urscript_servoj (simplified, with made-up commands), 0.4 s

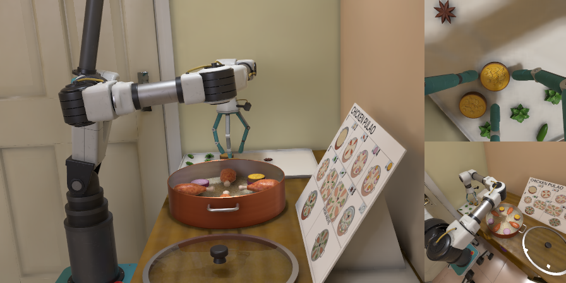R joints 109 4 -92 87 -85 88 56, 494 161 44, 0 1 -100, -90 -44 0, 58, tips 0 -36 199, 30 18 200, -31 18 200. Torso joints 174. Base. Camera 563 -1601 549, -7 96 -25, 100 6 -7
servoj([1.9067, 0.0690, -1.6104, 1.5114, -1.4815, 1.5382, 0.9839])
rq_move(170)
set_thumb([0.000, -0.036, 0.199])
set_index([0.030, 0.018, 0.200])
set_middle([-0.031, 0.018, 0.200])
set_torso([0.174])
set_base([0.000, 0.000, 0.0000])

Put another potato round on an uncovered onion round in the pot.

servoj([1.8765, 0.0600, -1.6348, 1.5009, -1.5054, 1.5179, 0.9816])
rq_move(162)
set_thumb([0.000, -0.039, 0.199])
set_index([0.033, 0.020, 0.200])
set_middle([-0.033, 0.019, 0.200])
set_base([0.000, 0.000, 0.0001])
